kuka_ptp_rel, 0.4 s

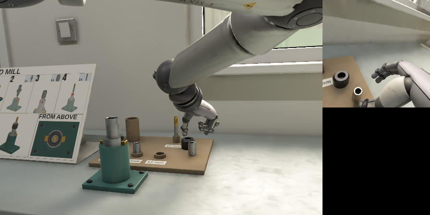R joints 79 70 78 108 -151 -62 135, 548 -292 876, 44 24 -86, 48 -88 0, 44, tips 12 11 105, 20 67 105, 5 68 105, -8 34 55. Torso joints 782. Base. Camera -113 -314 1051, 97 16 -17, 16 -99 -4

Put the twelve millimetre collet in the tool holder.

PTP_REL {A1 -1.46, A2 -2.94, A3 -0.64, A4 -3.23, A5 -1.36, A6 1.12, A7 1.82}
GRIP(43.9)
